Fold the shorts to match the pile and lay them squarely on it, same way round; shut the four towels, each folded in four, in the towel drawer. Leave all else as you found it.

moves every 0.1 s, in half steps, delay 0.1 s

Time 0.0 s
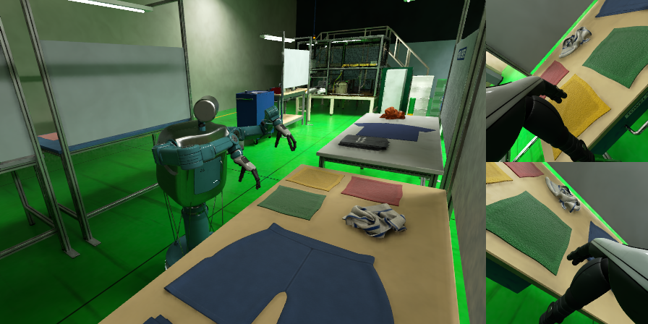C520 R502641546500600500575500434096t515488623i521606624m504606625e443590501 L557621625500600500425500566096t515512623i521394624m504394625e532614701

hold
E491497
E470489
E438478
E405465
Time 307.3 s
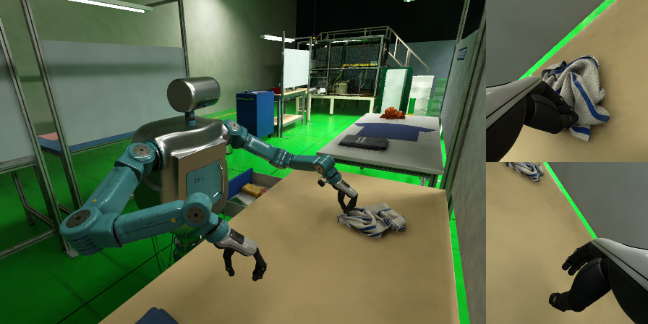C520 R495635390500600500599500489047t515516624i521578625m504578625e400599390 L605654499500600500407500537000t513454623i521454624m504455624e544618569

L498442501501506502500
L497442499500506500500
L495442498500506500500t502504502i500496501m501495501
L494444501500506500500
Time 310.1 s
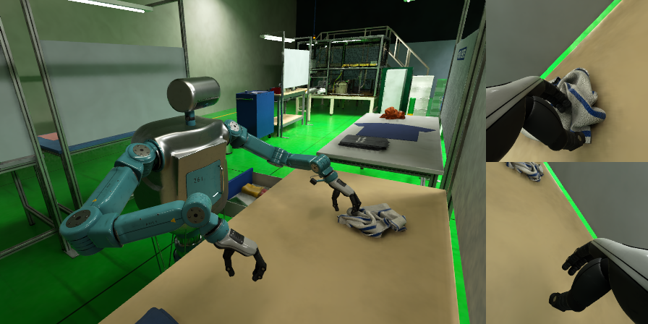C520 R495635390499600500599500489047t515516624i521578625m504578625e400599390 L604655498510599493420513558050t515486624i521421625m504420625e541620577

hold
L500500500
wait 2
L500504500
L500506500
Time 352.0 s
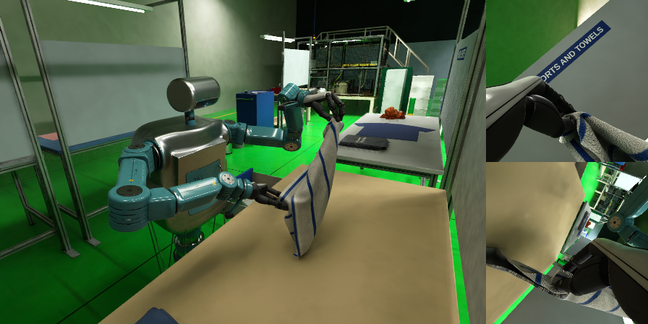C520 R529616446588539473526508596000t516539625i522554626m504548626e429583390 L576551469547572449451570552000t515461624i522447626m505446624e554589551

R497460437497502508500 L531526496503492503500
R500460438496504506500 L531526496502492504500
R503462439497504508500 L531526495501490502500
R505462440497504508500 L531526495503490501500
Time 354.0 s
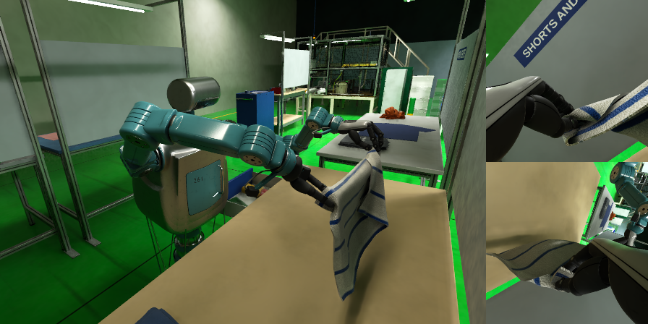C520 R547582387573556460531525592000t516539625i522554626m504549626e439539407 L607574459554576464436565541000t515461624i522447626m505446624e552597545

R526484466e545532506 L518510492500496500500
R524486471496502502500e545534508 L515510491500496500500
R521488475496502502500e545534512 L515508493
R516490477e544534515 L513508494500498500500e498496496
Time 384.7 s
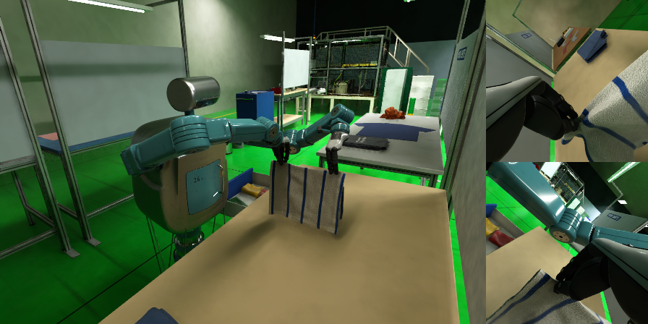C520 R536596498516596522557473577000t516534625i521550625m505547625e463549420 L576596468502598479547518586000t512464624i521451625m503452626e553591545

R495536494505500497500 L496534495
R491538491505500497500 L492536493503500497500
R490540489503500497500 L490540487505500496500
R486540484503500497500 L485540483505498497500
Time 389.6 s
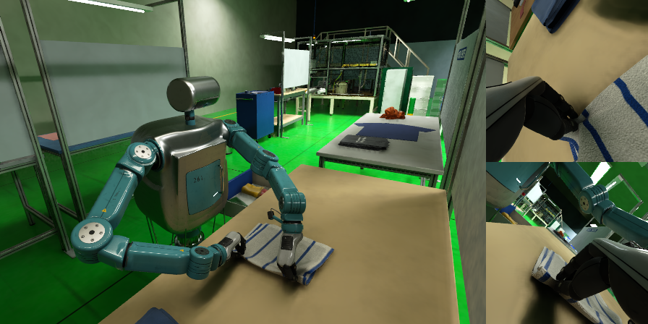C520 R491658439533582546549443566000t516534625i522550626m505548625e399610394 L531658410526596507542483589000t512464624i521451625m503452626e517597496

Re489538523
Re489540525
Re493542528
Re494542529
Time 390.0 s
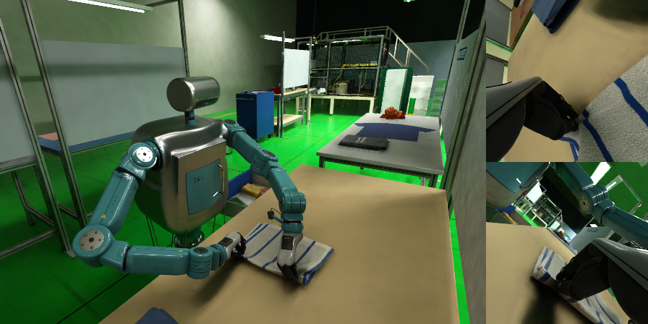C520 R491658440533582546549443566000t516534625i522550626m505548625e396620400 L531658410526596506542483589000t512464624i521451625m503452626e517597496

Re495544533
Rt504540480i496474486m500488493e497540532 Lt507464483i497523488m502513492
R500502500501500497500t502527489i498486493m499497497 Lt505476490i498512493m501504495
Rt500506497i499505499m499511500 L500502500500498500500t503496498i500493499m500488500
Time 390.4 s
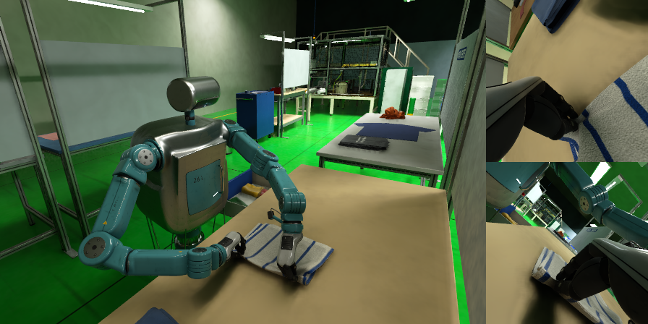C520 R491658440533582546549443566000t516534625i522550626m505548625e396627405 L531658410526596506542483589000t512464624i521451625m503452626e517597496

Rt499493499i499515500m500515500 Lt503509500i501484500m501485500
Rt500490500i499517500m500516500 L500500500t505512501i503483500m501484499
R499496498i500514499m500512500 L499494498t503512502i502486501m501490500
R497490495t500496500i500505499m500505500 L497488499t501505501i500495501m500496500
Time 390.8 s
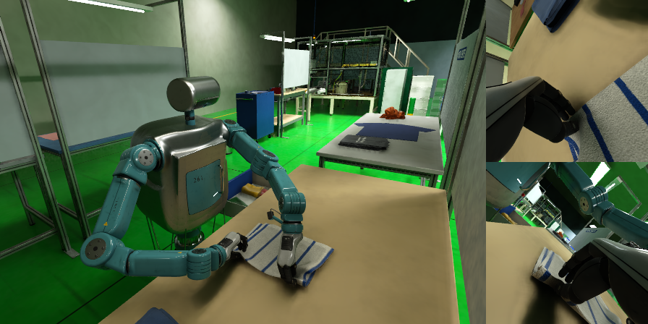C520 R491658440534582546548442566022t515529624i521566626m504564625e395628406 L531658410526596507541483589022t515471624i521434625m504435625e517597496

R493484490i501500500 L495482498t500501500i500501500e514484507
R490478487i500498501 L493474499t499499500e517478508
R488472484 L493466499e515478504
R487466482 L493458503497500503500e527482516
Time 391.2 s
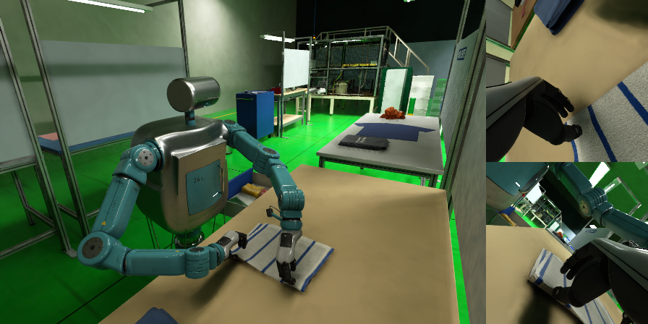C520 R490655438534582546548442566026t515527624i521568625m504567625e394626405 L530654410526596507541483589026t515474624i521433625m504433625e520595497

R487462482 L504446522489496510500e566494547
R487458482498502501500 L518434544483492517500
R487456486493508508500 L535436561482484519500
R489458490486516513500e475464483 L545444569484478518500
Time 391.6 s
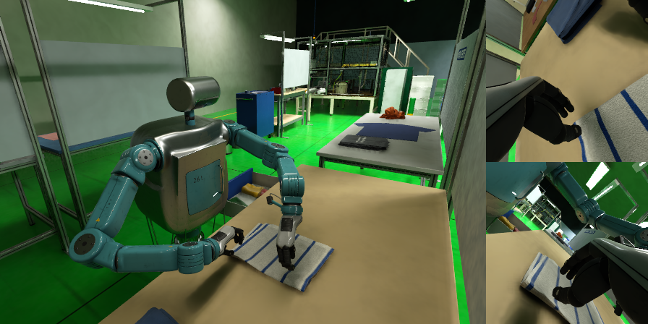C520 R487647434535582546549443566025t515527624i521567626m504567625e391621402 L531643414520598501540491591026t515473625i521433625m504433625e532592506

R492466493483522515500e475462485 L552460573488474517500
R494474496483526517500 L555472576493474514500
R497480499484528518500 L558482577499472512500
R497484499484528518500 L560490578502472510500
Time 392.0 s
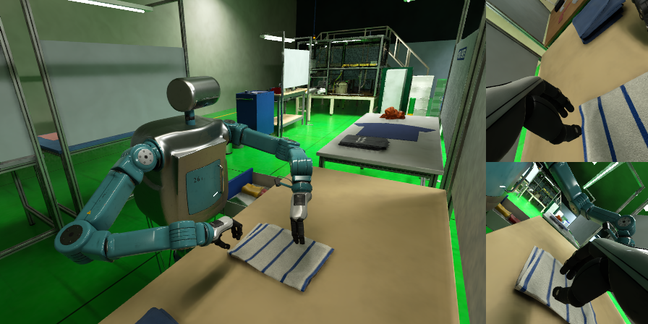C520 R485640431531590531564456563025t515527624i521567626m504567625e386613399 L541634429509599494523504597026t515473625i521433625m504433625e546593526

R500488500486528517500 L561496580504472509500
R501492502487528519500 L560500578504472509500
R502496504489526518500e518504496 L557502575506474508500e518494567
R504496505489524518500e535572523 L555504571506474508500e513492562
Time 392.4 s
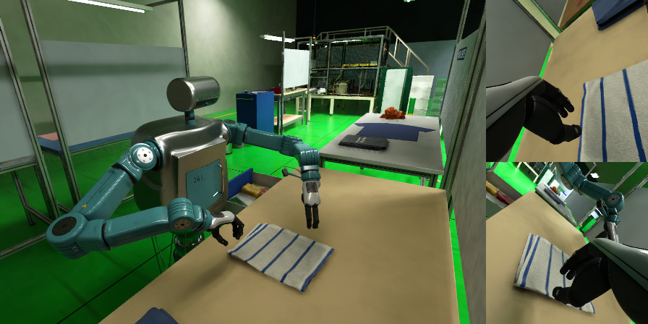C520 R484637431523596515581473553025t515527624i521567626m504567625e386606396 L553632446504600497502503600026t515473625i521433625m504433625e552594543

R506496504492522515500e562644568 L550504565504476505500e509494558
R501500497495524513500e578662601 L544506557503480501500
R498502496495524513500e583628603 L540506554500482500500
R499502498496526515500e591594597 L543508559500478500500
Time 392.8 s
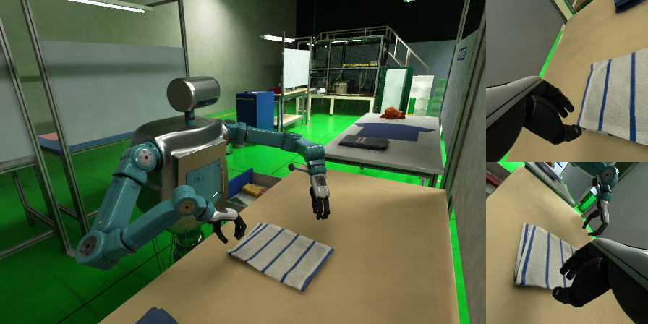C520 R485637431514599506591485539025t515527624i521567626m504567625e397629407 L564633460500600500485500599026t515473625i521433625m504433625e554593555

R501502502496526515500e590568590 L546510562500474500500
R499502503498518510500e561540560 L534506544500482500500
R498500501498506505500
L500500500
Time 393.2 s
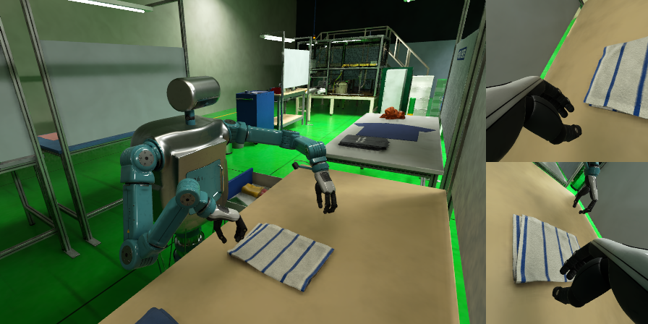C520 R485637431506600502597493523025t515527624i521567626m504567625e412644425 L572635471500600499470501595026t515473625i521433625m504433625e554593566

hold
hold
hold
hold
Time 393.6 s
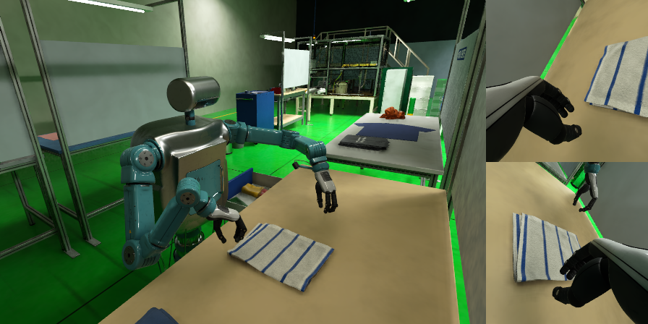C520 R484637431505600501597494523025t515527624i521567626m504567625e413644425 L572635472500600499469501595026t515473625i521433625m504433625e554593566

R503500503499498498500
R508498507500492496500
R515496513498486492500
R522494519498480486500e498496496
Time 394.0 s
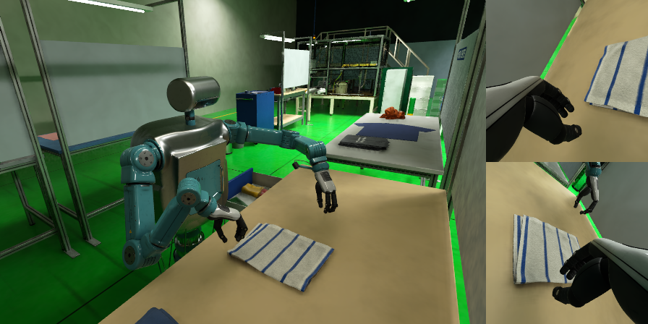C520 R485637432507600501596493527025t515527624i521567626m504567625e414644425 L572635472500600499470501595026t515473625i521433625m504433625e554593566

R527492525496474482500e497496493
R531490530497470479500e498494492
R537488536497466475500e501494493
R539484541497464470500e500494491
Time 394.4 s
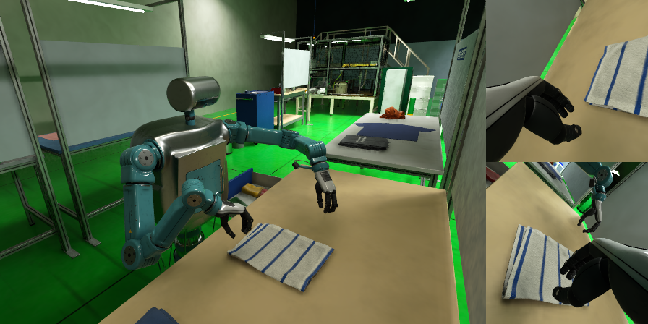C520 R493634438523597502585479548025t515527624i521567626m504567625e414643423 L572635471500600499470501595026t515473625i521433625m504433625e554593566

R540480548497462466500e500494491
R541478551498460461500e500494491
R543474555500462456500e499494489
R543470555500466453500e499492487
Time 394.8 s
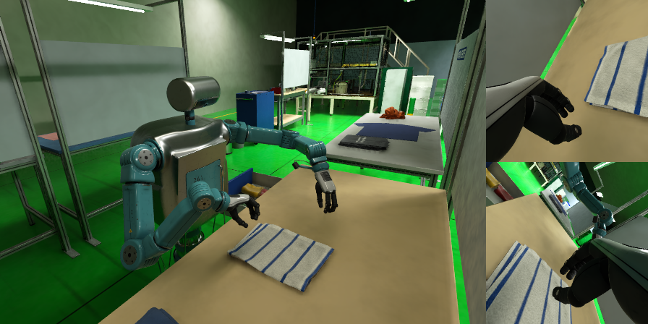C520 R502630448543590509563463568025t515527624i521567626m504567625e414642422 L572635471500600500470501595026t515473625i521433625m504433625e554593566

R542466553504468452500e499490487
R540464548505474449500e499490487
R541464541507482448500e498492486
R543462531509490447500e498490486
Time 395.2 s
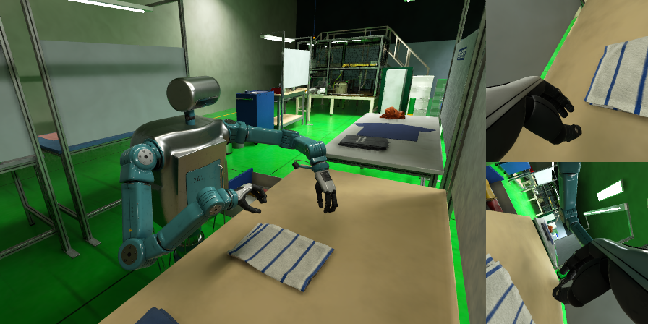C520 R511622459569569522531444577025t515527624i521567626m504567625e414640419 L572635472500600500470501595026t515473625i521433625m504433625e553593566

R543462517511500448500e498490486
R545464501512512450500e498490486
R547466483515522456500e498490486
R547464463517532461500e500488487
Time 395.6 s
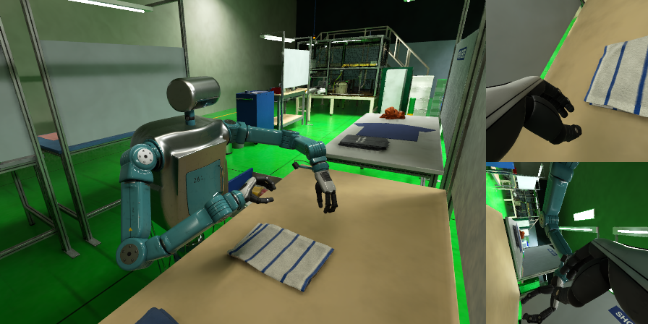C520 R522613462589538524510431571025t515527624i521567626m504567625e414638415 L572635471500600500470501595026t515473625i521433625m504433625e554593566

R546464441521542470500e502490490
R543466423526550479500e505492491
R537468414531550490500e510492493
R530476413536546501500e511494495
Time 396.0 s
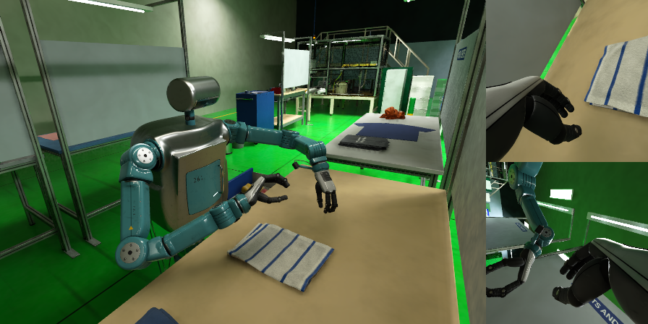C520 R531605448598519499516418554025t515527624i521567626m504567625e415635413 L572635472500600500470501595026t515473625i521433625m504433625e554593566

R525488420536542512500e513496499
R519500432535536519500e515498500
R513514443536528525500e515498500
R508528456535522532500e515498500
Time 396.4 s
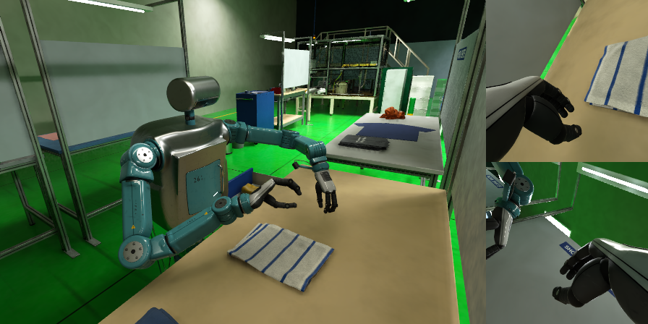C520 R536604431592531478536410525025t515527624i521567626m504567625e418634412 L572635472500600499470501595026t515473625i521433625m504433625e554593566

R504542471532518540500e518496501
R500556485530514546500e521498503
R492566493531512552500e522498505
R486570498530510555500e525498506
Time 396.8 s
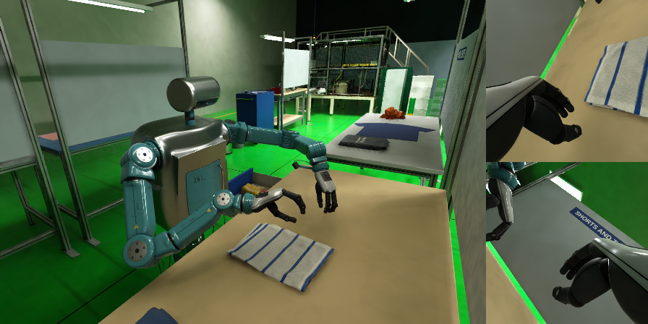C520 R536616426575562479563423499025t515527624i521567626m504567625e421633412 L572635472500600499470501595026t515473625i521433625m504433625e554593566

R479566503526512552500e527500510
R474560501523514549500e527502512
R471552498520518544500e527502512
R469544495519520540500e526502512
